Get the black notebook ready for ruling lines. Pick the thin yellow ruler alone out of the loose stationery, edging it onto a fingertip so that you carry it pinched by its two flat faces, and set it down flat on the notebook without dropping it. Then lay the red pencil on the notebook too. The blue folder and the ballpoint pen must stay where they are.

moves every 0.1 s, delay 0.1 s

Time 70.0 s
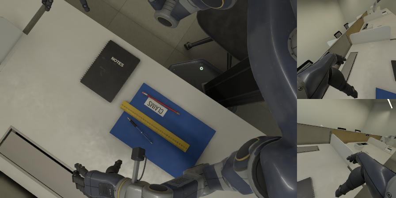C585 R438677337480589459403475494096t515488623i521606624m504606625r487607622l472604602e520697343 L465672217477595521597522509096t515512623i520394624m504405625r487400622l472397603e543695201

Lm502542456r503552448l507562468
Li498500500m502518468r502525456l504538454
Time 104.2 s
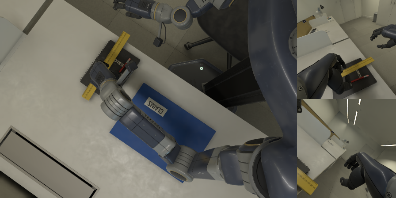C585 R477712351443578527426437526037t515521624i521573625m504573626r488574622l472575609e589666373 L469706294521593530582500443012t517472607i518434608m507457574r490460566l479461559e530693215

hold
hold
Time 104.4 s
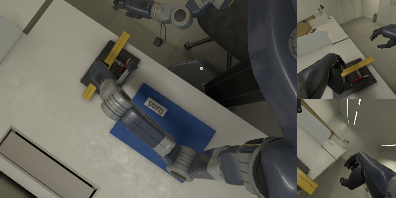C585 R477712351443578527426437526037t515521624i521573625m504573626r488574622l472575609e589666373 L469706294521593530582500443012t517472607i518434608m507457574r490460566l479461559e530693215

done
